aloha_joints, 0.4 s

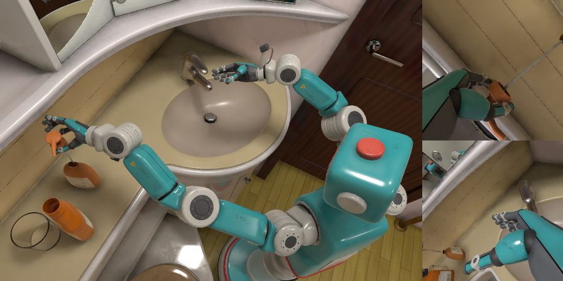R joints 125 -10 -82 35 -58 46 -90, 439 187 1113, -15 98 -11, 88 8 -46, 63, tips 10 -8 81, 14 69 82, 3 70 83, -8 70 80, -19 69 68. L joints 140 62 -108 37 45 -49 -43, 365 589 1087, -13 95 -30, -99 -13 0, 32, tips 15 -13 83, 14 -46 84, 3 -65 82, -9 -76 78, -22 -75 63. Torso joints 225. Camera 6 412 1630, 44 -24 -87, -31 -94 10
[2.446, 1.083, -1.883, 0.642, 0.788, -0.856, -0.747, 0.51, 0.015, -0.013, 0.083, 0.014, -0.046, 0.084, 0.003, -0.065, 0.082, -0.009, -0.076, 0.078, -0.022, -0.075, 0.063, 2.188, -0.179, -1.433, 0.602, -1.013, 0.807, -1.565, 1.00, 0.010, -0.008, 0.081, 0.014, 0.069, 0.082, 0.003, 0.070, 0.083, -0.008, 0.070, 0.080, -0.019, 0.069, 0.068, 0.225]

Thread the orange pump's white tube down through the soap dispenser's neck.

[2.444, 1.084, -1.881, 0.642, 0.789, -0.852, -0.746, 0.27, 0.015, -0.022, 0.082, 0.014, -0.038, 0.082, 0.003, -0.065, 0.082, -0.009, -0.075, 0.078, -0.022, -0.075, 0.063, 2.188, -0.179, -1.433, 0.603, -1.013, 0.807, -1.565, 1.00, 0.010, -0.008, 0.081, 0.014, 0.069, 0.082, 0.003, 0.070, 0.083, -0.008, 0.070, 0.080, -0.019, 0.069, 0.068, 0.225]
